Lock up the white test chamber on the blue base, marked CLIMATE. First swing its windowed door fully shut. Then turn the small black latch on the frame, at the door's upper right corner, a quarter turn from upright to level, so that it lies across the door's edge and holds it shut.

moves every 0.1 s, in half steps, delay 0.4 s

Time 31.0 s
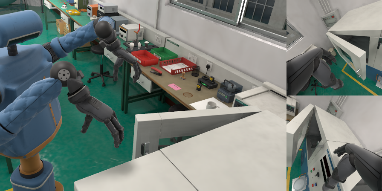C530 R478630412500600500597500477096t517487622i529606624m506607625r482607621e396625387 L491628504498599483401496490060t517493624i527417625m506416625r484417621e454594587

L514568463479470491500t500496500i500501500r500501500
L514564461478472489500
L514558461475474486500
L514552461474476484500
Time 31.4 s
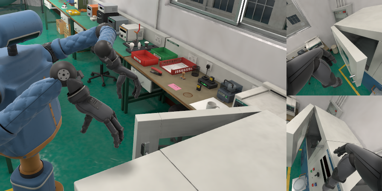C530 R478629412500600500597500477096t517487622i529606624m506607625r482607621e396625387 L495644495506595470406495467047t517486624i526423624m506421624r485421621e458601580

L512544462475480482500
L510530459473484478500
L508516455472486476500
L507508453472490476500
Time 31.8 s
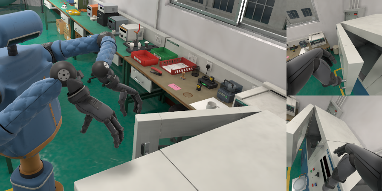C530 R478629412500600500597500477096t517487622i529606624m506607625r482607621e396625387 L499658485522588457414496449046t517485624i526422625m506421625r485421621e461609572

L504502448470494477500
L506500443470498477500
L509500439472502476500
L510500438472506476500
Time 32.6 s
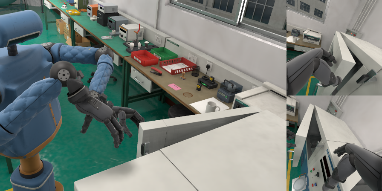C530 R478629412500600500597500477096t517487622i529606624m506607625r482607621e396625387 L505664460551551431420498440046t517484624i526421625m506421625r485421621e461623554

L518498457491508491500e481506460
L515496465495504496500e480504463
L514496470496502497500e480504461
L513496477e482508469
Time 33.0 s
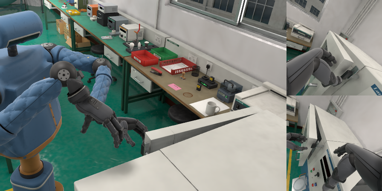C530 R478629412500600500597500477096t517487622i529606624m506607625r482607621e396625387 L509664447552533421417499445046t517484624i526422625m506421625r485421621e459634546

L511496483
L508498489
L503498494
L501498497
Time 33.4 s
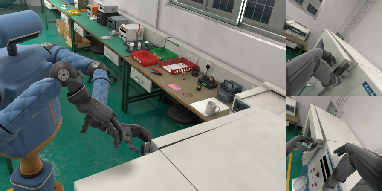C530 R478629412500600500597500477096t517487622i529606624m506607625r482607621e396624387 L513664438550527418415500448046t517484624i526422625m506421625r485421621e454635538

hold
hold
Lm500501500r500501500
R499498503 L497498499t500495500i500505500m500505500r500505500
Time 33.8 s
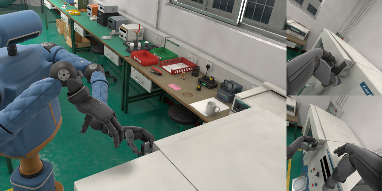C530 R477629412500600500597500477096t517487622i529606624m506607625r482607621e396624387 L515664435551527418415500447046t517484624i526422625m506421625r485421621e452637534

L494498501
L492498502m500505500r500505500
L491496505t500495500i500505500m500505500r500505500
L489494508t500495500i500505500m500505500r500505500
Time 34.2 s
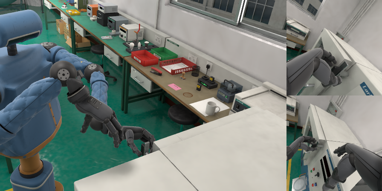C530 R477629412500600500597500477096t517487622i529606624m506607625r482607621e396624387 L515664435551527419415500447046t517484624i526422625m506422625r485422621e451637533

L489496510i500505500m500505500r500505500
L491496509t500495500i500505500m500505500r500505500
R497496504 L492498506t500495500i500505500m500505500r500505500
L494498505t500495500i500505500m500505500r500505500
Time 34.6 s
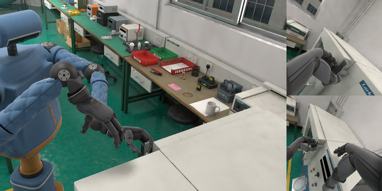C530 R478630412500600500597500477096t517487622i529606624m506607625r482607621e396624387 L513664435550528418415500447033t517478624i526428625m506429625r485429621e452637534

L496498505t500495500i500505500m500505500r500505500
Lt500494500i500505500m500505500r500505500
L496496505t500494500i500505500m500505500r500505500
Lt500494500i500505500m500505500r500506500
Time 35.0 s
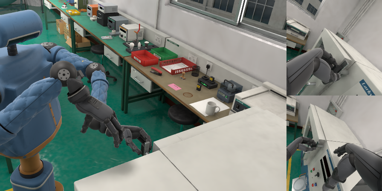C530 R478629412500600500597500477096t517487622i529606624m506607625r482607621e396624387 L512664436550528418415500448021t517473624i525434625m506435625r486435621e453636535

Lt500494500i500505500m500501500r500506500
Li500501500r501506500
L496496502498500501500t501484494i499508497m500505497r500503499
L496496502491500514500t503470486i499516493m500510495r500506497e502512504
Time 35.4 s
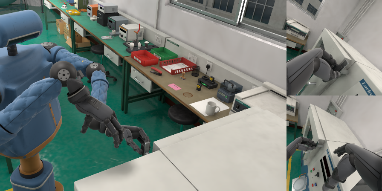C530 R478629412500600500597500477096t517487622i529606624m506607625r482607621e396624387 L512664436550528418415500447009t517466624i525440625m506440625r486441621e453636535

L499498503480500531500t506461478i498523489m500513494r501509496
L500498504468500551500i498522489r501508496
L499498507457500568500i498523489m500513494
L499500507450500581500
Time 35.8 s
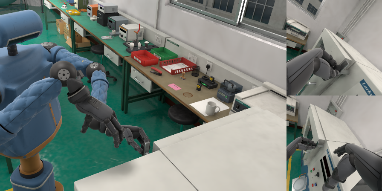C530 R478629412500600500597500477096t517487622i529606624m506607625r482607621e396624387 L512664436550527418415498447005t517463624i524442625m506441625r487443622e453636535

L498502505446502587500
L498502505444502591500
L496502505445500590500
L495502503450500581500e503520510
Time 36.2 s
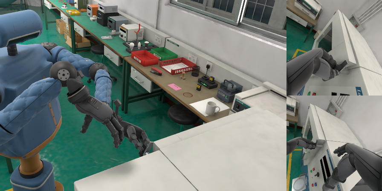C530 R478629412500600500597500477096t517487622i529606624m506607625r482607621e396624387 L512664436539524411427450454003t517462623i524442625m506442624r487443621e455638540

L495502503456500571500e503502510
L492500502465500554500e504496503
L492498502477502537500e499500498
L492496502488502520500i498521490r501507497e497502495
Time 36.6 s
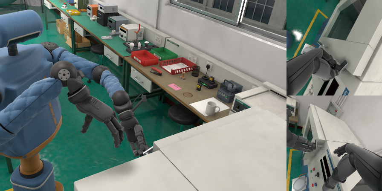C530 R478629412500600500597500477096t517487622i529606624m506607625r482607621e396624387 L512664436528507404479403487003t517462623i524443624m506442624r487444621e458644546

L492494502
Lt509461479i498519491
hold
Lt507469486i499514494m500511496r500506498
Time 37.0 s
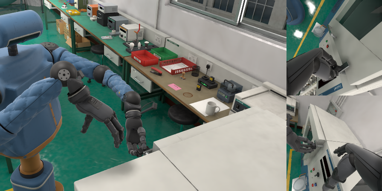C530 R478629412500600500597500477096t517487622i529606624m506607625r482607621e396624387 L513664436528495404515402509003t515463623i524445624m506441624r486442621e459644548

L492494502501500497500t502489497i500505498m500504499r500502499
L492494502502500495500t500501500i500499500m500499500r500499500
L491492505503500494500t500501500i500499500r500499500
L489492506505502493500t500501500i500499500m500498500r500498500e503484501
L487494514508500489500t500502499i500499499m500498499r500498500e507484512
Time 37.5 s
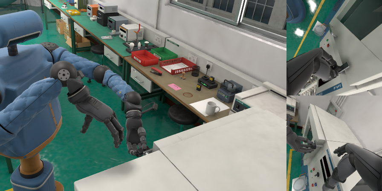C530 R478629412500600500597500477096t517487622i529606624m506607625r482607621e396624387 L513664436528495404516402510004t515463624i524444624m506441625r486442621e459644548

L483494527507500487500t500507499i500495499m500495499r499494500e512486532
L478494548506500490500t501511500i501488500m500490500r499491499e518486556
L474498568505500493500t501515500i502481499m500486500r499487499e520492573
L476498583t501516500i502481500m500483500r499484500
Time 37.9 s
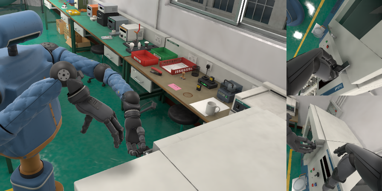C530 R478630411500600500597500477096t517487622i529606624m506607625r482607621e396625387 L512664437527497404511401506009t515466624i525441625m506438625r486440622e459642549

L479498593t501512500i501489500m500489500r499487500
L485500587m500495500
L492498574
L494498553t500501500
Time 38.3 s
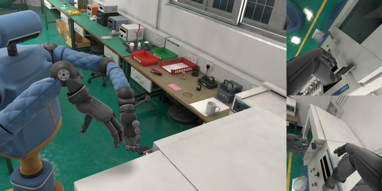C530 R478629412500600500597500477096t517487622i529606624m506607625r482607621e396624387 L507664447527499404503400502035t516478623i526427624m506427624r485429621e463639562

L495498534
L496498518
hold
hold
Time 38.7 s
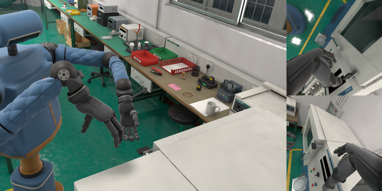C530 R478629412500600500597500477096t517487622i529606624m506607625r482607621e396624387 L505664465527499404503400502052t517487623i527419624m506419624r484419621e465639581

hold
hold
L496496502
L496494505
L496494505
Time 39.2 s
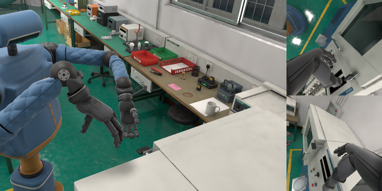C530 R478629412500600500597500477096t517487622i529606624m506607625r482607621e396624387 L504664468527499404504400502052t517488623i527419624m506419624r484419621e465639585

hold
hold
hold
hold
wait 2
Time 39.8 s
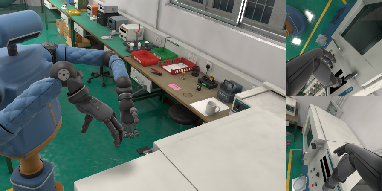C530 R478629412500600500597500477096t517487622i529606624m506607625r482607621e396624387 L504664468527499404504400502052t517488623i527419624m506419624r484419621e465639586

hold
hold
hold
hold
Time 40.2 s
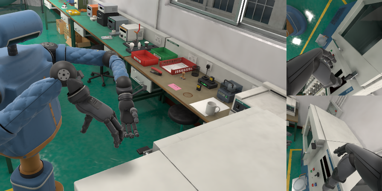C530 R478629412500600500597500477096t517487622i529606624m506607625r482607621e396624387 L504664468527499404504400502052t517488623i527419624m506419624r484419621e465639586

hold
hold
hold
hold
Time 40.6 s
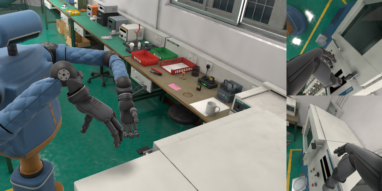C530 R478629412500600500597500477096t517487622i529606624m506607625r482607621e396624387 L504664468527499404504400502052t517488623i527419624m506419624r484419621e465639586

done
